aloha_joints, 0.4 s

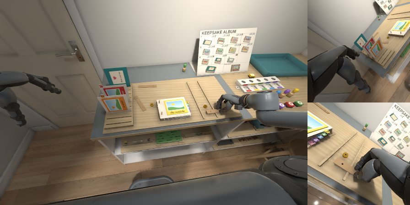R joints 34 113 -84 118 14 -3 90, 446 -439 35, -1 11 -99, 100 2 -1, 6, tips 16 34 124, 24 55 125, 6 59 124, -13 40 62. L joints 67 146 -64 136 -48 46 164, 372 295 307, 0 1 -100, -94 34 0, 96, tips 17 13 122, 29 -106 123, 6 -107 125, -18 -107 121. Torso joints 675. Base. Head -8 52. Camera 124 -10 573, 61 -9 -79, -14 -99 0
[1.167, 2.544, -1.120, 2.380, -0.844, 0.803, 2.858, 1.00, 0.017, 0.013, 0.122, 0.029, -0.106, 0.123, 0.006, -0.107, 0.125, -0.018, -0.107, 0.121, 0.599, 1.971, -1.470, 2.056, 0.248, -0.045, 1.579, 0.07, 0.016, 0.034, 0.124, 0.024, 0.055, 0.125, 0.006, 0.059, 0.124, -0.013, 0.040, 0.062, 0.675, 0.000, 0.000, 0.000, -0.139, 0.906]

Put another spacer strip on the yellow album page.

[1.169, 2.545, -1.122, 2.380, -0.843, 0.803, 2.855, 1.00, 0.017, 0.013, 0.122, 0.029, -0.106, 0.123, 0.006, -0.107, 0.125, -0.018, -0.107, 0.121, 0.431, 2.015, -1.276, 2.097, 0.412, -0.050, 1.452, 0.00, 0.018, 0.046, 0.120, 0.024, 0.048, 0.122, 0.006, 0.056, 0.123, -0.013, 0.040, 0.059, 0.675, 0.000, 0.000, 0.000, -0.139, 0.906]
